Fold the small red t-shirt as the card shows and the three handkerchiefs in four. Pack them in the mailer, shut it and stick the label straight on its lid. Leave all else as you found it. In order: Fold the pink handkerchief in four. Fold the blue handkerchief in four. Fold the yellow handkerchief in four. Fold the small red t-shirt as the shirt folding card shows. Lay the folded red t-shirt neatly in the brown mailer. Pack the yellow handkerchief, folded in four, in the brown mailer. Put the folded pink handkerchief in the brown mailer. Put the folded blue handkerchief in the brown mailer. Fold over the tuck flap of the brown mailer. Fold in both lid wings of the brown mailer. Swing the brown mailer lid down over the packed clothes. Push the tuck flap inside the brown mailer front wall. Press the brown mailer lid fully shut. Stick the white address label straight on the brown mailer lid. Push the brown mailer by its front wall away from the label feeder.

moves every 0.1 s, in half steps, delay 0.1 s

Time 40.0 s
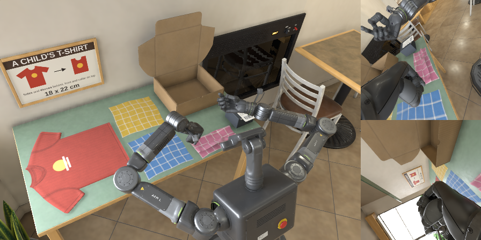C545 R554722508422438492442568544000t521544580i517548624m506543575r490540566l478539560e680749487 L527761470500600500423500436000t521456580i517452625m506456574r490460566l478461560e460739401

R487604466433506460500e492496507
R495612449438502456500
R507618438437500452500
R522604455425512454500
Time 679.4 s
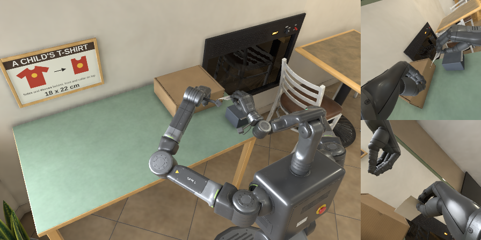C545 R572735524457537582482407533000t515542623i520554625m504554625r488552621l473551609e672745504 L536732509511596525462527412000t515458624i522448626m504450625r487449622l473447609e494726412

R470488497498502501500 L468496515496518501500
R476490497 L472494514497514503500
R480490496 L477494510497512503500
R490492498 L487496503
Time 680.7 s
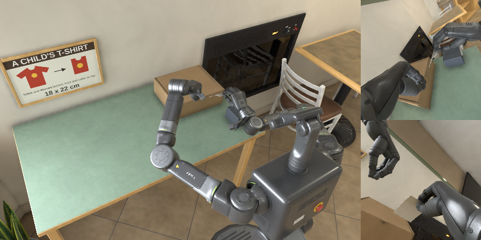C545 R562733530457537582483407533000t515542623i520554625m504554625r488552621l473551609e659745513 L525732518512597521451524416000t515458624i522448626m504450625r487449622l473447609e491726424

R498498501 B549505500
B553506500
B555507500
B555507500
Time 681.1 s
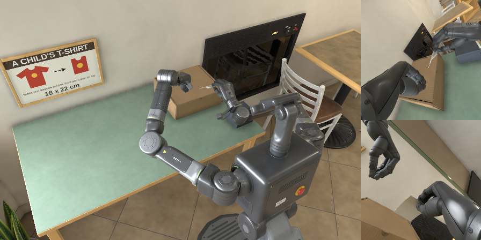C545 R548734548457538582482407534000t515542623i520554625m504554625r488552621l473551609e645744532 L511732537512597521451524416000t515458624i522448626m504450625r487449622l473447609e477726442

B554506500
B551505500
B546505500
B538505500
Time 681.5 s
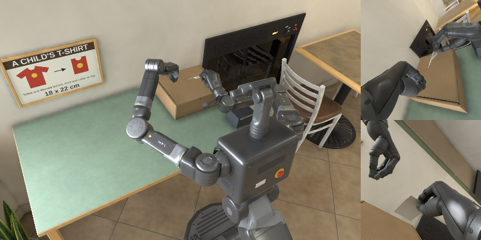C545 R534734567457538582482408534000t515542623i520554625m504554625r488552621l473551609e631744550 L497732555513597521451524416000t515458624i522448626m504450625r487449622l473447609e463726460

B529504500
B520502500
B511501500
hold
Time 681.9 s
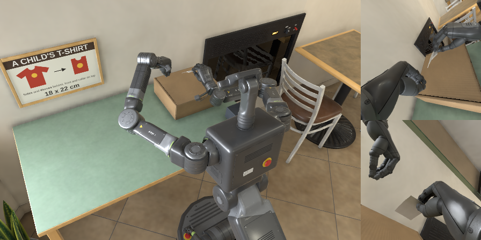C545 R526733576457538582482407534000t515542623i520554625m504554625r488552621l473551609e625744557 L489732564513597521451524416000t515458624i522448626m504450625r487449622l473447609e456725467

hold
hold
L500500500
hold
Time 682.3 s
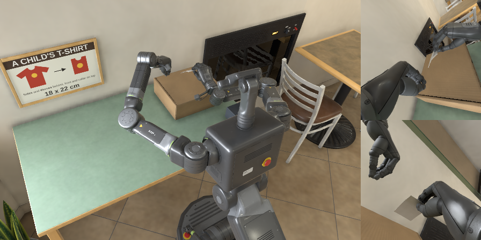C545 R527733576457538582483407533000t515542623i520554625m504554625r488552621l473551609e625744557 L490731564512597521451524416000t515458624i522448626m504450625r487449622l473447609e457726467

hold
hold
hold
hold
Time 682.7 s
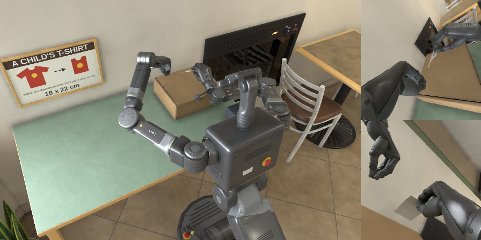C545 R526733576457538582483407534000t515542623i520554625m504554625r488552621l473551609e625744557 L489732564513597521451524416000t515458624i522448626m504450625r487449622l473447609e457726467

hold
R498504501 L501500502
R497510503 L503500503
R497514503 L504502505
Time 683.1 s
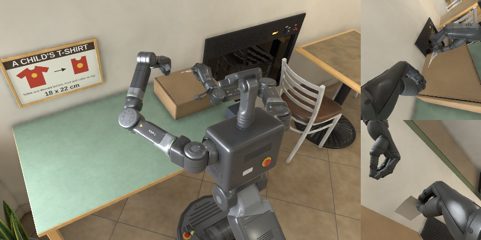C545 R526735577457538582483407534000t515542623i520554625m504554625r488552621l473551609e625745557 L490732565512597521451524416000t515458624i522448626m504450625r487449622l473447609e457726468

R497516503 L504502505
R495516504 L505504506
R495516504 L505504506
R497518503500498500500 L505506509
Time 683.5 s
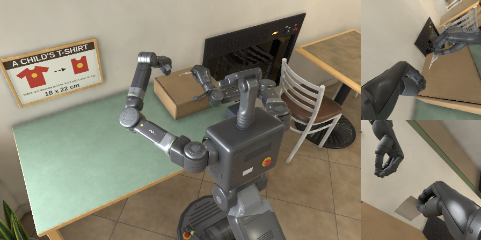C545 R525738578457538582483407533000t515542623i520554625m504554625r488552621l473551609e625747557 L490733567512597521451524416000t515458624i522448626m504450625r487449622l473447609e458726469

R497520503 L506506510
R498518504 L509508511
R498518501 L509510513
R498520501e499504498 L510512515
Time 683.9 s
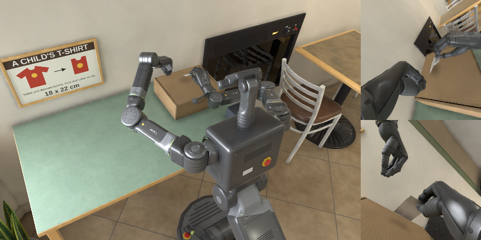C545 R524743579457538582482407533000t515542623i520554625m504554625r488552621l473551609e625749556 L492735570513597521451524416000t515458624i522448626m504450625r487449622l473447609e460727471

R498520501 L512514516
R502516499 L512514516
R503516495496500498500 L510514515
R505512493495500497500 L510512512
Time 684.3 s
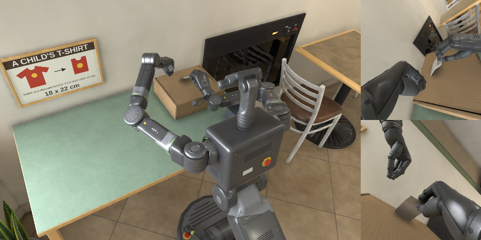C545 R524748579457539581482408535000t515542623i520554625m504554625r488552621l473551609e626750555 L494739573512597521451524416000t515458624i522448626m504450625r487449622l473447609e462728474

R506510489495500497500 L510512512
R505512488495500497500 L510512512
R505512488495500497500 L510510512
R505510490495500497500 L509510511
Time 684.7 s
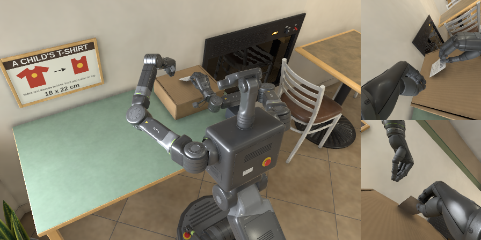C545 R525751577458543579480410538000t515542623i520554625m504554625r488552621l473551609e626751555 L496742577513597521451524416000t515458624i522448626m504450625r487449622l473447609e464729476

R505508493492500497500 L511510509
R505506493492500497500 L509510508
R503504492493500495500 L508508506
R502506493495500497500 L508506506
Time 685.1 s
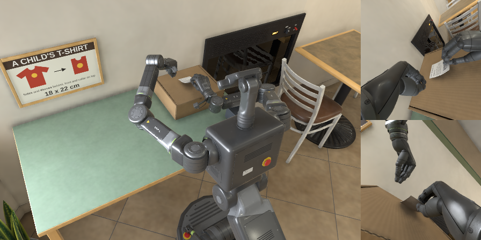C545 R526753575459549577477413543000t515542623i520554625m504554625r488552621l473551609e627752555 L498745579512597521451524416000t515458624i522448626m504450625r487449622l473447609e466730478

R503504495495500497500t501508497i500495498m500497499 L508506503
R503504495495500497500e500494503 L508506503
R502502496496500498500e497492503 L505504503
hold
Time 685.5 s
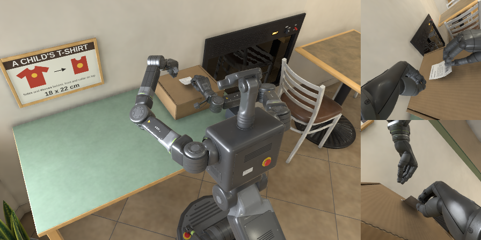C545 R527754575460553575475415547000t515542623i521554625m504554625r488552621l473551609e627751555 L500746580513597521451524416000t515458624i522448626m504450625r487449622l473447609e467731479

hold
hold
L510500502
L519502510
R502498499 L527504516
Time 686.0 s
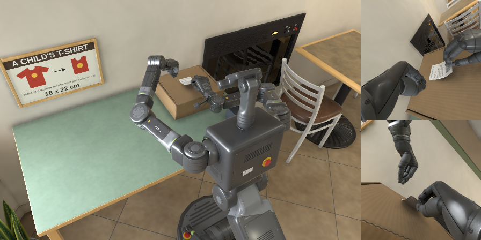C545 R527755575460553575475415547000t515542623i521554625m504554625r488552621l473551609e627751555 L501747581513597521451524416000t515458624i522448626m504450625r487449622l473447609e468731480

R503498500500498500500 L530504519
L531508518
R502496499500498500500 L531510518
L530512516
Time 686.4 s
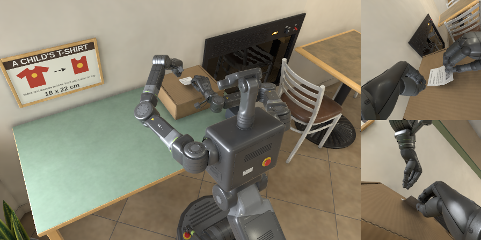C545 R527755575459553574475415547000t515542623i521554625m504554625r488552621l473551609e628750555 L507749585512597521451524416000t515458624i522448626m504450625r487449622l473447609e473731484

R500498497500498500500 L527512513
L523514512e516500512
R500498497 L519516510
L519516507
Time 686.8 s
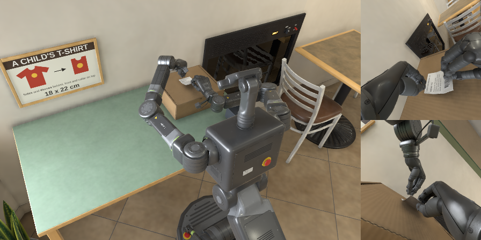C545 R527755575458553574474415547000t515542623i521554625m504554625r488552621l473551609e628750555 L513752589512597521451524416000t515458624i522448626m504450625r487449622l473447609e477732487

L517516504
L511514501
L507510499
L504504499
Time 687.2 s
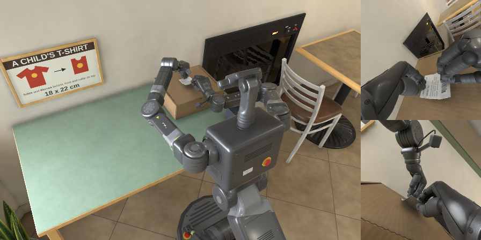C545 R527755575458553574474415547000t515542623i521554625m504554625r488552621l473551609e628750555 L516756590512597521451524416000t515458624i522448626m504450625r487449622l473447609e478733488

hold
hold
hold
L497500497
L497502497
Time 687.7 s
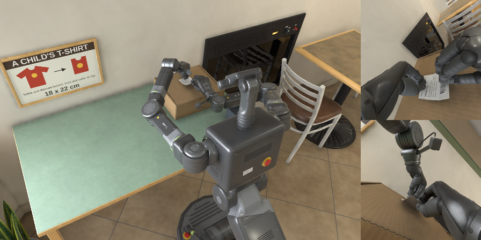C545 R527755575458553574474415547000t515542623i521554625m504554625r488552621l473551609e628750555 L516756590512597521451524416000t515458624i522448626m504450625r487449622l473447609e478734488

L500502497
L500502497
L500502497
L500502497
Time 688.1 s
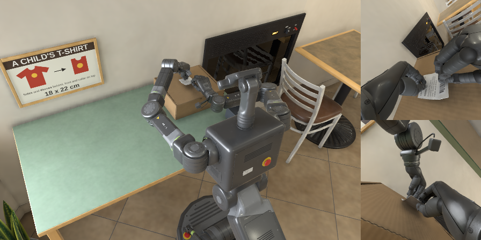C545 R527755575458553574474415547000t515542623i521554625m504554625r488552621l473551609e628750555 L516757591512597521451524416000t515458624i522448626m504450625r487449622l473447609e478734488

L500502497
L500502497
L499502496
L499502496
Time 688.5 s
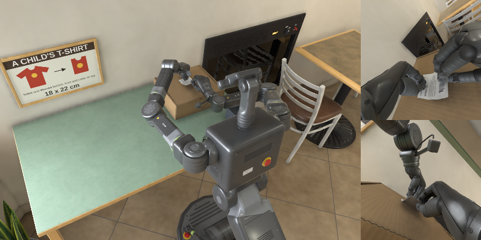C545 R527755575458553574474415547000t515542623i521554625m504554625r488552621l473551609e628750555 L516758590512597521451524416000t515457624i522448626m504450625r487449622l473447609e478735488

L500504497
hold
L500498497t501492497i499506498m500502499
Lt502486495i499509497m500504499
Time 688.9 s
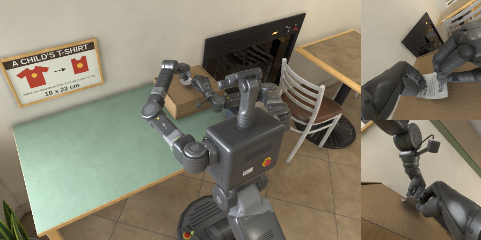C545 R527755575458553574474415546000t515542623i521554625m504554625r488552621l473551609e628750555 L516758590512597521451524416000t515457624i522448626m504450625r487449622l473447609e478735488

Lm500504498
Lt501489495i499508497
Lt501492497i499506498m500502499
Lt501492496
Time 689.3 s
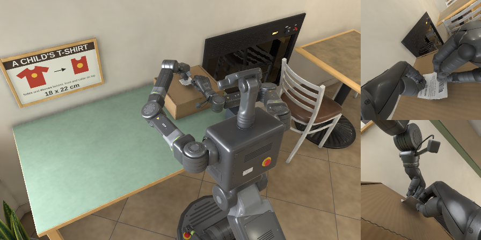C545 R527755575458553574474415547000t515542623i521554625m504554625r488552621l473551609e628750555 L516758590512597521451524416000t514456624i522448626m504450625r487449622l473447609e478735488

Lt501495497i499504498
Lt500499499i500502499m501500500
Li500502499
Rt500505498i500497499m500497499
R499494498t500501500i500499500m500499500
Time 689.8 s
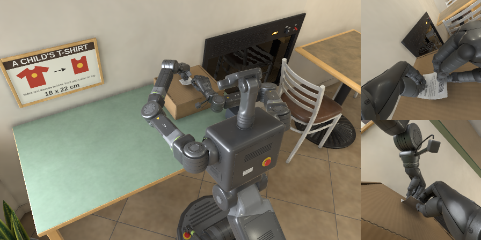C545 R527755575458553574474415546000t515542623i521554625m504554625r488552621l473551609e628750555 L516758590512597521451524416000t514458623i522448626m504450625r487449622l473447609e478735488

R498492501t500499500i500501500m500501500r500501500l500501500 Lt500497499m500501499
R497492503t500499500i500502500m500502500r500502500l500502500
R498494501t500501500i500500499m500500499r500501500l500501500
R499494498t500499500i500501500m500501500r500501500l500501500
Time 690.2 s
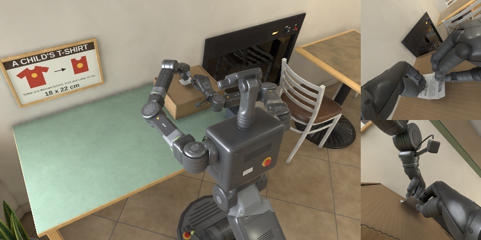C545 R527754576458553574474415547000t515541623i521555625m504555625r488553621l473552609e628750555 L516758590512597521451524416000t514458623i522448626m504450625r487449622l473447609e478735488

Rt500496500i500503500m500503500r500503500l500503500
R499496498t500491500i500507500m500507500r500509500l500509500 Lt500496499
Rt500489500m500506500 Li499503499
R500496497t500490500r500506501l500506500
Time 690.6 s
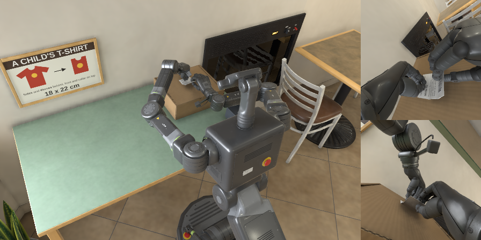C545 R527753576458553574474415547009t515535623i521560625m504560625r488559621l473558609e628750555 L516758590512597521451524416000t514458624i522448626m504450625r487449622l473447609e478735488

Rt500492501i500502501r500503501l500506500
R502496493m500501500
R504498489t500496500i500502500m500502500r500502500l500504500
R508498485t500499500i500501500
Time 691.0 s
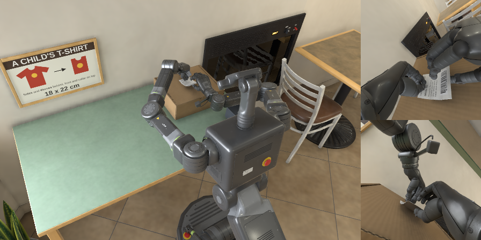C545 R527753575458553574474415547022t515526624i521563626m504563625r488563622l473565609e628750555 L516758590512597521451524416000t514457624i522448626m504450625r487449622l473447609e478735488

R510498481t500499500i500502500m500502500r500502500l499502500
R511498480t499500500
R513496478i500502500m500502500r500502500l500502500
R515492474
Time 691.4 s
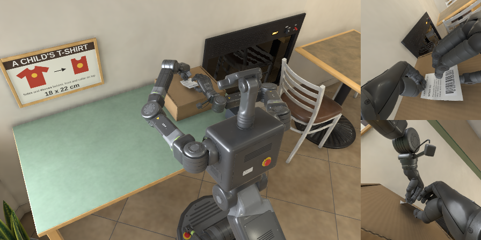C545 R529753572458553574474415546025t515525624i521565625m504565625r488565622l472567609e629751555 L516758590512597521451524416000t514457624i522448626m504450625r487449622l473447609e478735488

R519488473i500502500m500502500r500502500l500502500e506494500 L499498498
R517486474
R519484479t500499500i500502500m500502500r500502500l500502500 L500498497
R516482488497496497500r500502500
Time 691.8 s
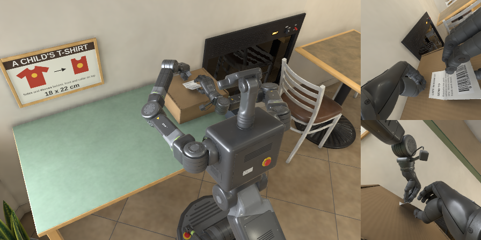C545 R533751567458553574474415546027t514525624i521567625m504567625r487567622l472569609e631750555 L516758591512597521451524416000t514457624i522448626m504450625r487449622l473447609e479735488

R516480497496490495500t500498500i500503500m500503500r500503500l500503500
R518480503493488495500 Li500503499
R523480509493486495500t500497500i500503500m500503500r500503500l500503500
R529478512495486494500
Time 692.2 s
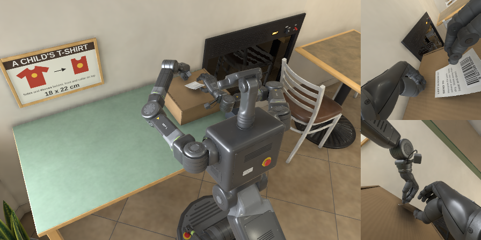C545 R537748567455557569469418548032t515523624i521570625m504570625r487570622l473572609e640745554 L516758591512597521451524416000t514457624i522448626m504450625r487449622l473447609e479735488

R536478517493486492500t501496500i500503500m500503500r500503500l500503500
R540478518492486494500e579454479
R544476523493486495500t501496500i500503500m500503500r500503500l500503500e584454469
R548474525493486495500
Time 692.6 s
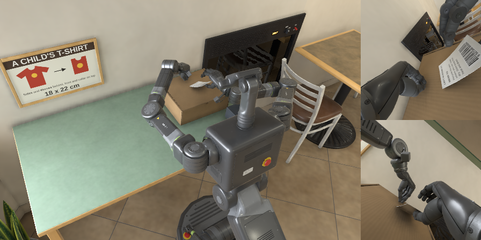C545 R545744571451563561460422548039t515519624i521573625m504573625r487574622l473576609e657736550 L516758591512597521451524416000t514457624i522448626m504450625r487449622l473447609e478735488

R552472529495486494500t500496500i500503500m500503500r500503500l500503500 Lt501495499
R556472531493486492500 Lt500497499
R559472534492486494500t500496500i500503500m500503500r500503500l500503500
R563470538493486495500
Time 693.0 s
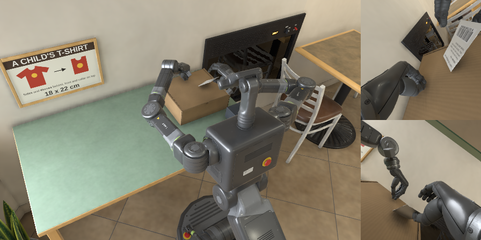C545 R556739577448568552451427547046t515515624i521576625m504576625r487577622l473579609e674728538 L516758591512597521451524416000t514457624i522448626m504450625r487449622l473447609e478735488

R557470535495488497500t500499500
R533480516497492497500
R510492502t499501500
hold
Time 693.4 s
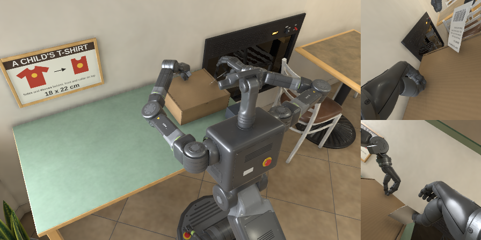C545 R566734583446571546446429546050t515513624i521578625m504578625r487578622l473580609e681725531 L516758591512597521451524416000t514457624i522448626m504450625r487449622l473447609e478735488

Rt499502500
Lt500497499
Rt500502501
hold
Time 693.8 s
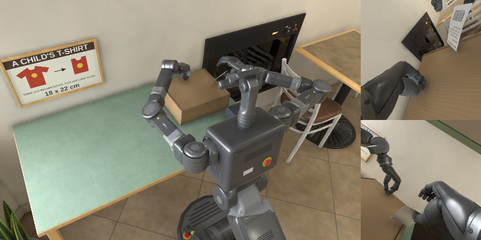C545 R566734583446571546446429546048t514515624i521578625m504578625r487578622l473580609e681725531 L516758591512597521451524416000t515457624i522448626m504450625r487449622l473447609e478735488

hold
hold
hold
Rt501500499
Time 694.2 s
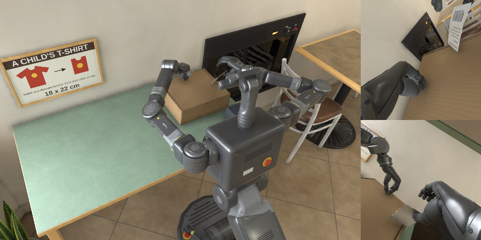C545 R566734583446571546446429546047t515516625i521578625m504578625r487578622l473580609e681725531 L516758591512597521451524416000t515457624i522448626m504450625r487449622l473447609e478735488

hold
hold
hold
hold
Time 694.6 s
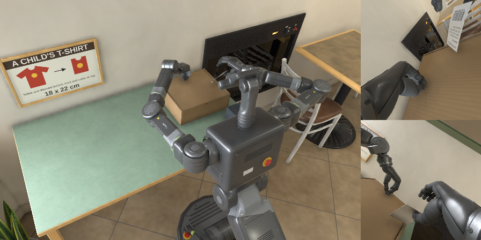C545 R566734583446571546446429546047t515516624i521578625m504578625r487578622l473580609e681725531 L516758591512597521451524416000t515457624i522448626m504450625r487449622l473447609e478735488

hold
Li499502499
hold
hold
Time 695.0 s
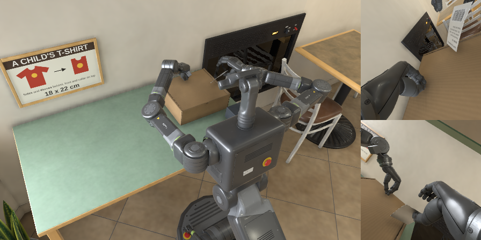C545 R566734583446571546446429546047t515516624i521578625m504578625r487578622l473580609e681725531 L516758591512597521451524416000t515457624i522448626m504450625r487449622l473447609e478735488

Rt499500500
R497498497t500501500i500499500r500498500l500498500 L499496496
R493498495501502502500t500505500i500497500m500499500r500494500l500494500 L499492496
R488496492504504505500t500508499i500496499m500498499 L497484497
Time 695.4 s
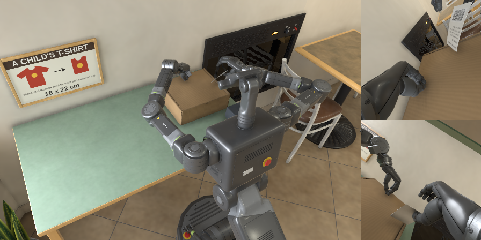C545 R565734583446571546446429546046t515517624i521577625m504578625r487577622l473579609e681726532 L516758590512597521451524416000t514457624i522448626m504450625r487449622l473447609e478735488

R485496489505506506500t500510498i500495499m500497499 L498478494
R484498488505506506500t500504500i500498500m500499500 L496478493
R481498487505506506500t500504500i500498500m500499500 L495478491
R478498487508508506500t500499500i500501500 L495476491
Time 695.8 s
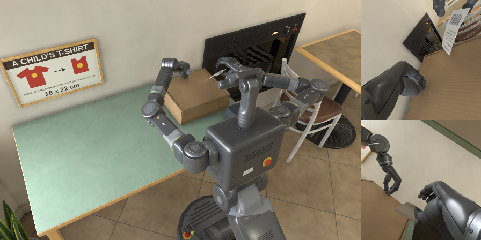C545 R562734581446567551451426545034t515525623i521573625m504576625r487573622l473574609e678727535 L515755590512597521451524416000t514457624i522448626m504450625r487449622l473447609e478733487

R475498487508508506500t500502500i500499500 L494478490
R473498484507508508500t500498500i500501500 L492480488
R471498482508508509500t500501500i500499500e468510528 L493484485
R470498481509510508500t500498500i500501500 L493486485
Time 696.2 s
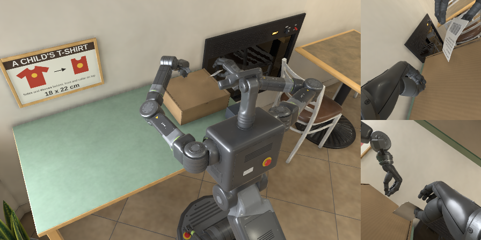C545 R557734579445561557458421544034t515525623i521573625m504575625r487573622l473574609e672730540 L514751588512597521451524416000t514457624i522448626m504450625r487449622l473447609e476731486

R469498482509510508500t500502500i500499500 L491486484
R466500482508510509500t500499500i500501500 L489486481
R466500482509510508500t500502500i500499500 L489488478t500498499
R466500479510510505500t500498500i500501500 L487490476
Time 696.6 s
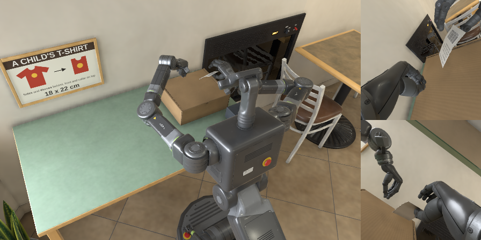C545 R550734576446553565466415542033t515526623i521573625m504575625r487572622l473574609e661735547 L512748585512597521451524416000t514457624i521448626m504450625r487449622l473447609e472731484

R466502479508510506500t500502500i500499500 L486490475
R463504479508510506500t500498500i500501500 L488490474t500497499
R464506481510510505500t500502500i500499500e436524524 L488492474
R466504482508510503500t500498500i500501500 L488492474
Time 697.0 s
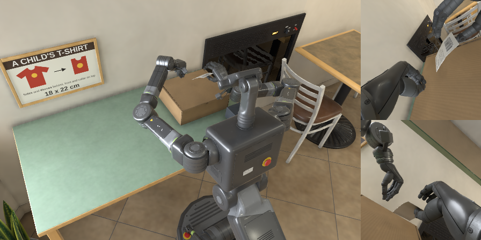C545 R543735573449547572473412538034t515525623i521573625m504575625r487572622l473574609e648741553 L510747580512597521451524416000t514458623i521448626m504450625r487449622l473447609e468732480

R466504482507508505500t500502500i500499500 L488492474
R469504482507508505500t500498500i500501500 L488494474
R471504485507508505500t500502500i500499500 L487496476
R474504485505506503500t500498500i500501500 L487496476i500503499
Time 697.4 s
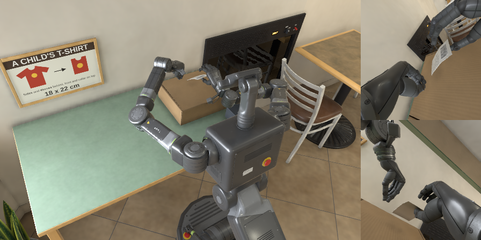C545 R536736570452541578479409535034t515525623i521573625m504575625r487572622l473574609e636746555 L507746575512597521451524416000t514457623i521448626m504450625r487449622l473447609e464733476

R477504486505506503500t500502499i500499500 L490496479
R481502487 L491498481
R489500494501502502500t501507499i500495500m500495500r500498500l500498500 Le492494491
R497498497r500496500l500496500
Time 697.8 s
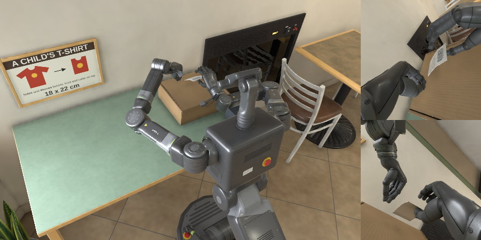C545 R532737567454538580482407533031t515527623i521572625m504575625r487572622l473574609e629749556 L505746571512597521451524416000t514458623i522448625m504450625r487449622l473447609e462733473

Ri500496500m500496500r500495500l500495500
Rt500504500i500496500m500496500r500495500l500495500
Ri500496499r500496500l500496500
Rt500504500i500496499m500496500r500496500l500496500
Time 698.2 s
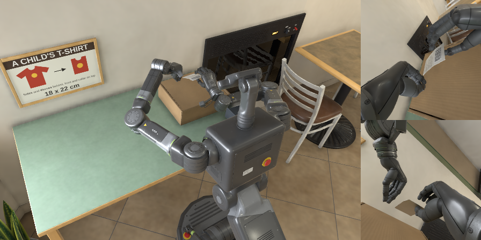C545 R532737567454538581482407533019t516533622i521566625m504569625r487567622l473569609e629749556 L505746571512597521451524416000t514458623i522448625m504450625r487449622l473447609e462732473

Rt500503499i500496499m500497499r500497500l500497500 L500496497501500502500
Rt500503499i500497500m500497500r500497500l500497500
Rt500503499m500498500
Ri500499500m500498500r500498500l500498500
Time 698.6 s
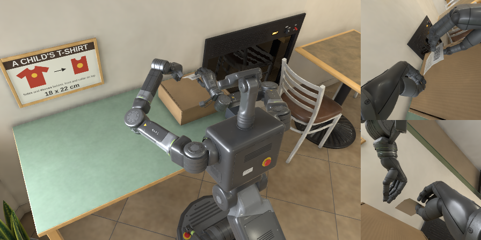C545 R531737567454538581482407533011t516537622i521561624m504565624r487563622l473565609e629749556 L505745571512597521451524417000t514458623i522448625m504450625r487449622l473447609e462732473

Rt500502500i500498500m500498500r500498500l500498500
Rm500498500r500498500 Lt501496499
Rt500502500i500498500l500498500
Ri500498500m500498500r500498500
